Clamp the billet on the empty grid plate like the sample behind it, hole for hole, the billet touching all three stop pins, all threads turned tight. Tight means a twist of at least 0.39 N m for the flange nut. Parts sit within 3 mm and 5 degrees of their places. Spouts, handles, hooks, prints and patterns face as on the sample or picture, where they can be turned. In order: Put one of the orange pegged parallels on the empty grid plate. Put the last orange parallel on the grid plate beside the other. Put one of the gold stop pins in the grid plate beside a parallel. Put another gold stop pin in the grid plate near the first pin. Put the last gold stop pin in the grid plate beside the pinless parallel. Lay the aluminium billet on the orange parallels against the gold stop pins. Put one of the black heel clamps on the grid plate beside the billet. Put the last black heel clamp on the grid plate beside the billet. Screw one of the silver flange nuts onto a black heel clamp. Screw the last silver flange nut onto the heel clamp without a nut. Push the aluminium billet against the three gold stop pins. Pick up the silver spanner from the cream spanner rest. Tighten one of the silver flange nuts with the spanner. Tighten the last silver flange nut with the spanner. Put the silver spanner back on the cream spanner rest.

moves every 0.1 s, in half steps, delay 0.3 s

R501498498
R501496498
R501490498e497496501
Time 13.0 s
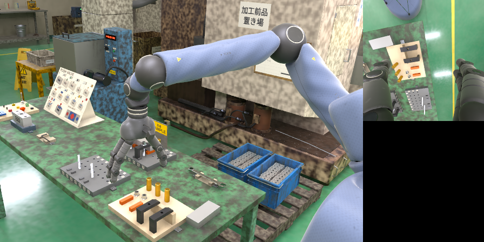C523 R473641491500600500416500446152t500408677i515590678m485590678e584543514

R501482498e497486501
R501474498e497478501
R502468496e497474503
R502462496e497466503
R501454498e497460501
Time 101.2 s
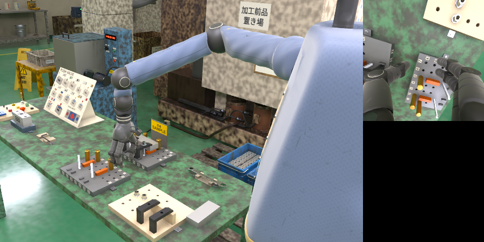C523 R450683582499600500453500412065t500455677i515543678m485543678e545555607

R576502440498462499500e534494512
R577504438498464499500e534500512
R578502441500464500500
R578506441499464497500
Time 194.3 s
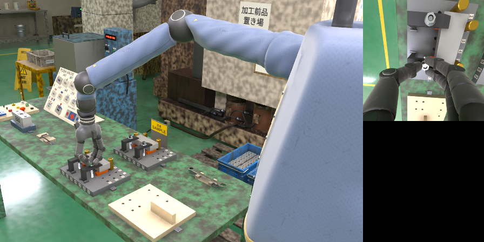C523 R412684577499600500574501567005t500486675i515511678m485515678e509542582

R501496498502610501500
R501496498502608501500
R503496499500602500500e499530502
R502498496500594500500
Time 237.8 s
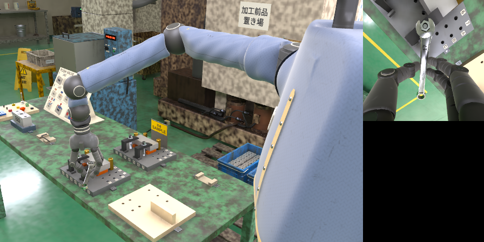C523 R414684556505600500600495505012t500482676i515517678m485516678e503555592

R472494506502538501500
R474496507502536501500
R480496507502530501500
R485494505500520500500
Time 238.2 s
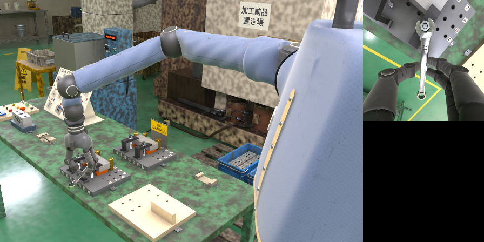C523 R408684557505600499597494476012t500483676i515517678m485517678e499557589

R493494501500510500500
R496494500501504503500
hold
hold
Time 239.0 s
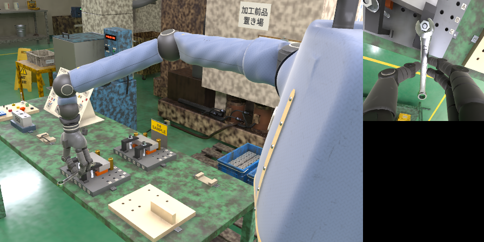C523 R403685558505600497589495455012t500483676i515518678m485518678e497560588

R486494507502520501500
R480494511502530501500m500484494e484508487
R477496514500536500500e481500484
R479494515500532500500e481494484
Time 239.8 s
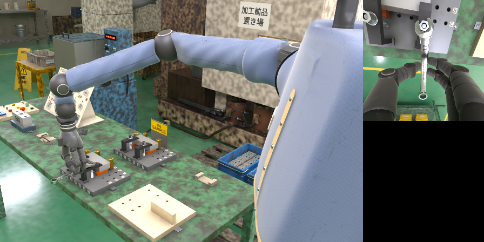C523 R399685561505600496575494434012t500484676i515518678m485518679e495560585

hold
hold
R502494496502494501500
R505494493501486503500
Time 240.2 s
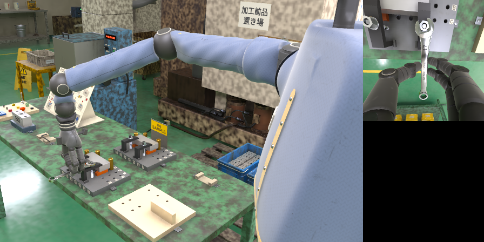C523 R398685562504600496571494430012t500484676i515519678m485519679e494558585

R504494484499484502500
R503494477500488500500
R498492473500492500500
R495492474
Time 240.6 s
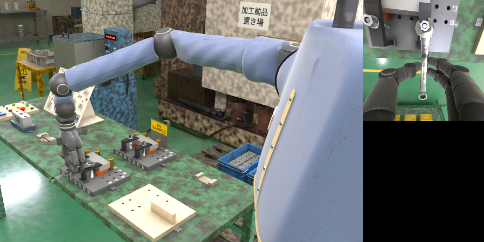C523 R398685562504600496574495433012t500484676i515519678m485518679e494558585

R494492478
R494490483
R497480492
R491466505500504500500
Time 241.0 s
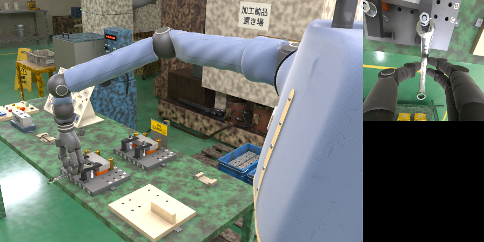C523 R397684557504600496578495438012t500483676i515518678m485517678e493557584

R472458527500508500500
R450460549500510500500
R433478564502510501500
R429498568502512501500
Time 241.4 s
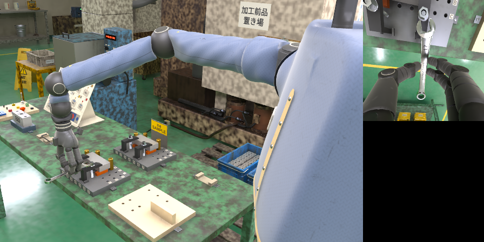C523 R396681556504600496577494437012t500483676i515518678m485517678e492556583

R437516561502510501500
R450524549502508501500
R471524529502506501500
R488518513
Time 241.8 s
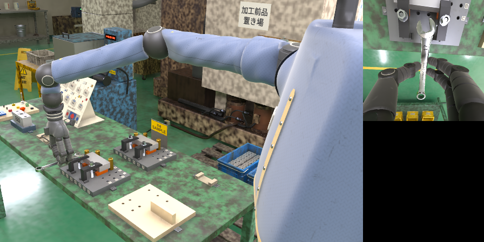C523 R383677568504600495572494431012t500483676i515518678m485517678e484557575

R499508502
R503502499
hold
R503498497502500501500
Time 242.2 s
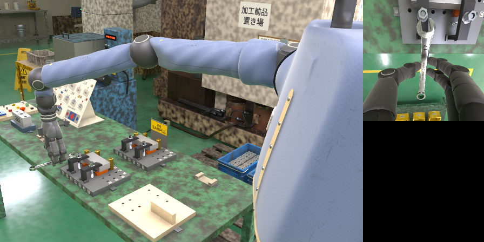C523 R375683576504600495569493428012t500483676i515518678m485517678e476562565

R502496494
hold
R503494497
hold
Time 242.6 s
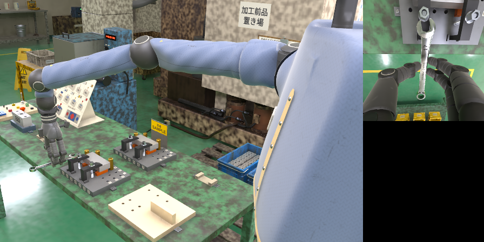C523 R375683576504600496569494428012t500483676i515518678m485517678e476563565

hold
hold
hold
R505496498
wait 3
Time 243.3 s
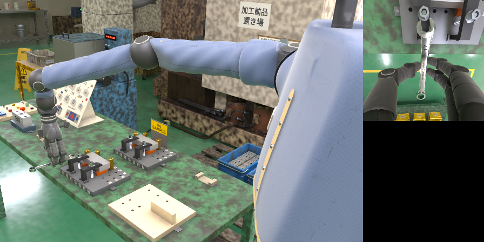C523 R375683576504600496569495428012t500483676i515518678m485517678e476563565

R505500498
R507504499
R508502501
R508496501500498500500
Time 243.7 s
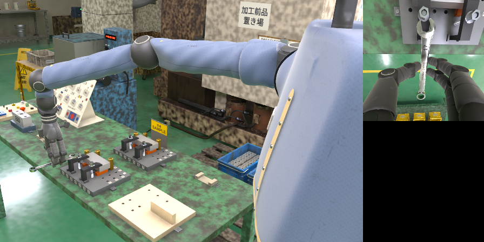C523 R375684576504600496569495428012t500483676i515518678m485517678e476563565

R507494503
R507494503
R509494506
R509496506
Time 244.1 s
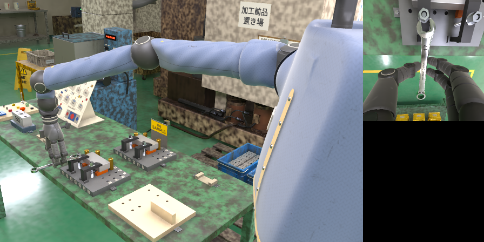C523 R376685577504600496570494428012t500483676i515518678m485517678e477563566

R510496508
R511496509
R511494509i500487495
R511494505
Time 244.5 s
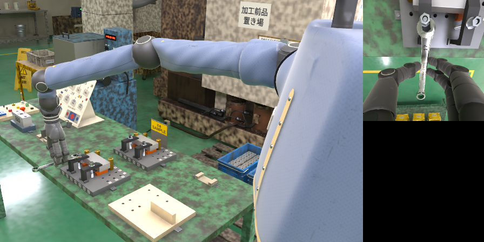C523 R377685578504600496570494429012t500483676i515518678m485517678e478563567

R508494501
hold
hold
R498496504500510500500
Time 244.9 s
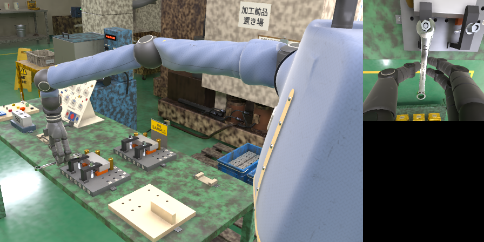C523 R378685581504600496570495429012t500483676i515518678m485517678e479563569

R494496509500520500500
R490496513500528500500
R488494519502534501500
R489494521502536501500
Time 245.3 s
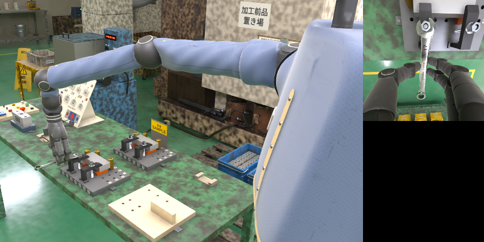C523 R378685581504600496566494425012t500483676i515518678m485517678e479563568

R491494522502536501500
R495496522502538501500
R497494523502538501500e468526452
R499494523500536500500e465522449
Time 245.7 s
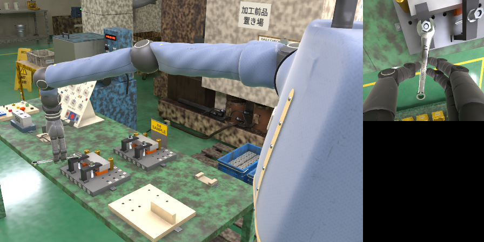C523 R375685586502600495547494412012t500483676i515518678m485517678e476567564

R499494523500536500500e467520448
R501494524502538501500e472524456
R504492523502538501500e478524459
R508494523502536501500e480526464
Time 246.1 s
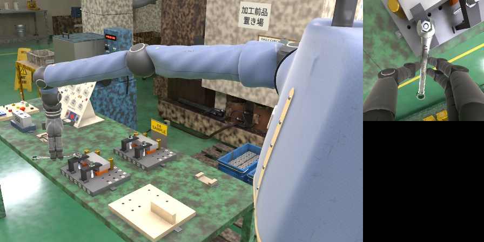C523 R373685591501600494522494403012t500483676i515518678m485517678e473569559

R510494523502536501500e482524471
R510496523502536501500e490522477
R513496520502534501500e489524478
R513494516502528501500e492522482
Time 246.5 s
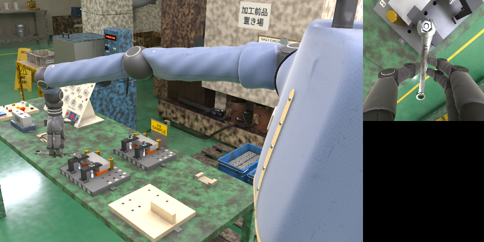C523 R372685598500600494495494400012t500483676i515518678m485517678e470571555

R511494509502520501500e496516488
R509494504502510501500e498506495
Re497502497
Re495506491
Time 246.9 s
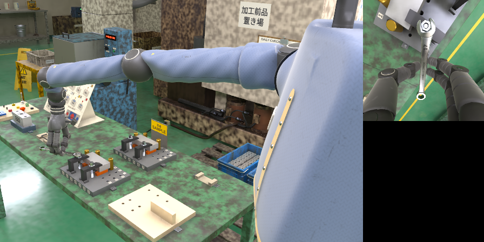C523 R373685602499600495472494404012t500483676i515518678m485517678e470573554

Re493514486
Re491514485
Re491514485
Re493512486
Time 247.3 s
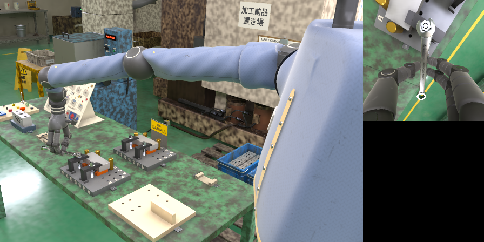C523 R373685603499600495470495405012t500483676i515518678m485517678e471571556

Re492514484
Re490516481
Re490516483
R509494499500502500500e490514483
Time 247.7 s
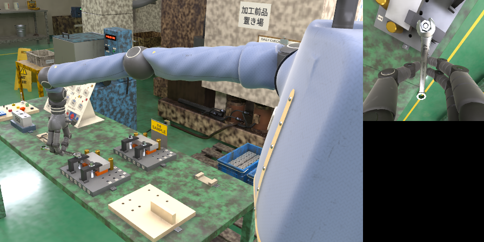C523 R373685603499600495470495405012t500483676i515518678m485517678e471571556

R511494505500508500500e492518482
R512494507502516501500
R516496513502524501500
R518494518502528501500e499518493
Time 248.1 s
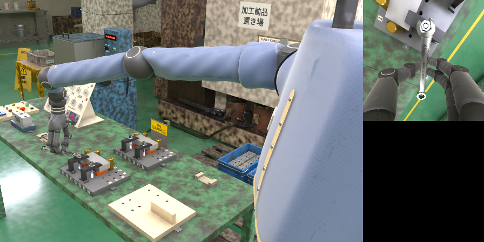C523 R373685603499600494469494405012t500483676i515518678m485517678e471571556

R517494516502524501500e501512498
R515494510502516501500e501506503
Re498508495
R512494503
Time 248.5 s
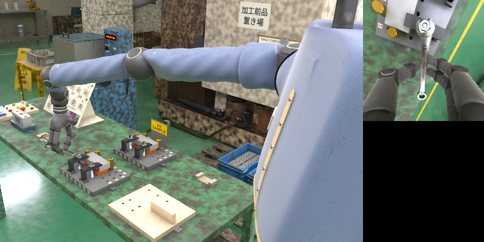C523 R374685606498600495453495412012t500483676i515518678m485517678e471572557

R511494500500502500500t500513495
hold
hold
R511494500502500501500
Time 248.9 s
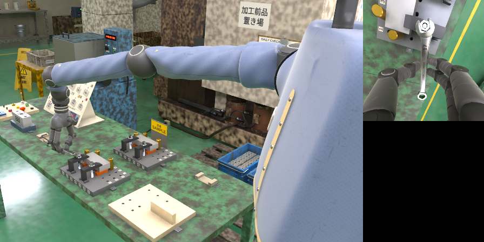C523 R375685607498600495449495414012t500483676i515518678m485518678e473570560

hold
hold
R508494497502494501500
R503496493502488501500
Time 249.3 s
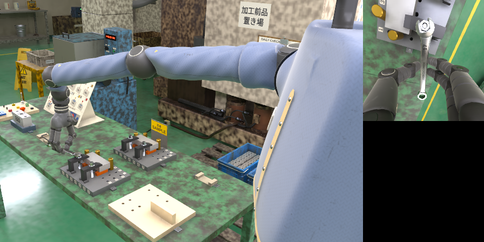C523 R375685607498600495449495414012t500483676i515518678m485518678e473571559

R498496495500488500500e468532446
R488494493500490500500
R481490494
R483488495
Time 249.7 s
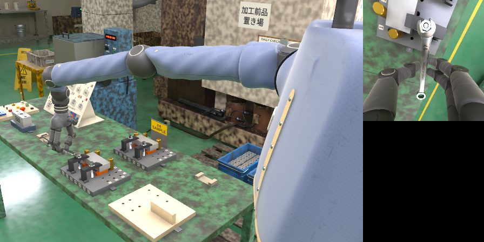C523 R374685607498600495453495412012t500483676i515518678m485517678e473570560

R489488495502498501500e494504489
R495486496e506478513
R505474498e507468520
R516462498
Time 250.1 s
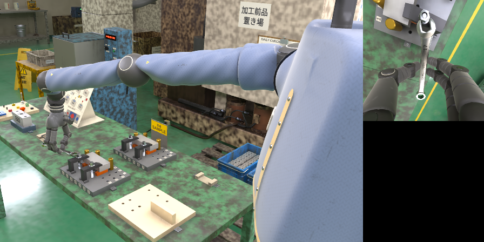C523 R369685607498600495456495410012t500483676i515518678m485516678e467576549

R538454496501504503500
R559450492
R577450492498504499500
R587462488499504497500
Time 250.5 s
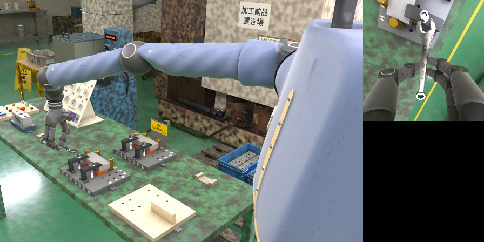C523 R369680607498600496457495410012t500483677i515518678m485516678e469566554

R592474486499504497500
R602484483498506499500
R611492482496506498500
R617496483496506498500e599506575
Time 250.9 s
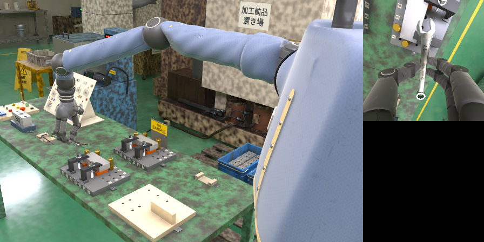C523 R384671605497600497454496411012t500483677i515518678m485516678e486548577

R616500485499506497500e601516569
R616504486499506497500e595514558
R614506484499506497500
R614510484499506497500
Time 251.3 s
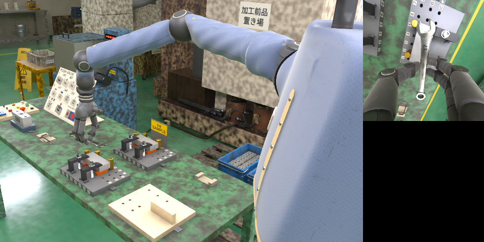C523 R406670602496600496450495413012t500483677i515518678m485516678e509542596

R614510484498506499500
R616514486496506498500e593512538
R616516486497506497500
R613516483499506497500
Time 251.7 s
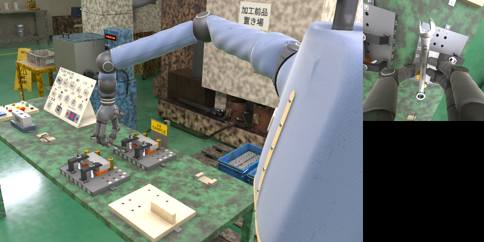C523 R430671600496600497446496416012t500483677i515518678m485516678e532544608

R613520483498506499500
R612518485498506499500
R612520485
R611520482501506498500
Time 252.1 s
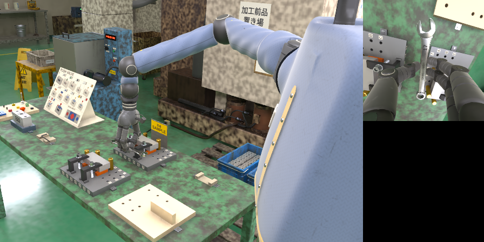C523 R453676597497600496443495418012t500483677i515518678m485516678e553547616

R611520482500506500500
R610522484498506499500
R612524485498506499500
R610524484498506499500
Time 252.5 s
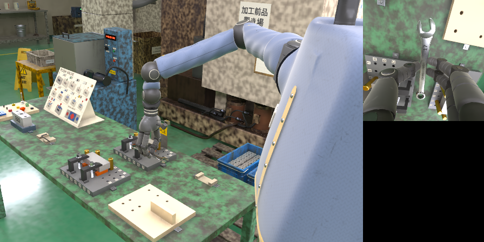C523 R476680595496600497439495421012t500483677i515518678m485516678e574552620

R610526484498506499500e600526493
R608526483499506497500e600526489
R608528483501506498500e602526483
R607528485500506500500e603522479
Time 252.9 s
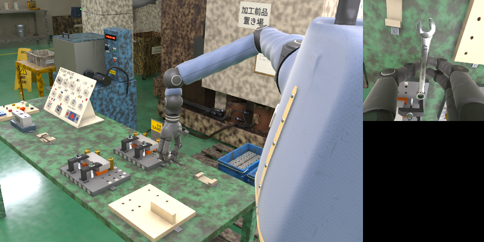C523 R499686592496600496436494423012t500483677i515518678m485516678e596556620

R606532484500506500500e602518477
R600532487e592516475
R585530487498502499500e574512476
R559526492
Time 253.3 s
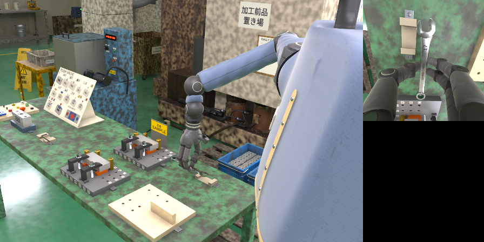C523 R521693590496600496433495426012t500483677i515518678m485516678e618562617

R535520493
R514512497e500490500
R505510498e490484504
R501508498e485488505
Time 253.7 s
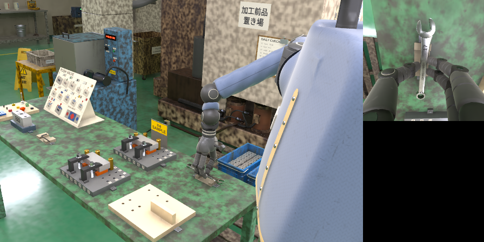C523 R537700588496600496432494427012t500483677i515518678m485516678e633564613

R501506498e491488505
Re495494502
hold
hold
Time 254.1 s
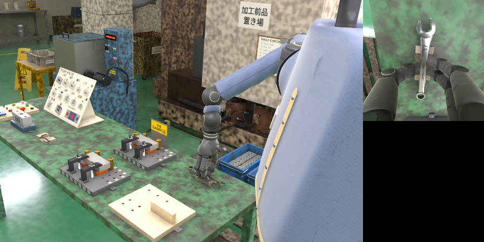C523 R538703588497600496432494427012t500483677i515518678m485516678e632562614

hold
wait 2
R498496499
R496496498
hold
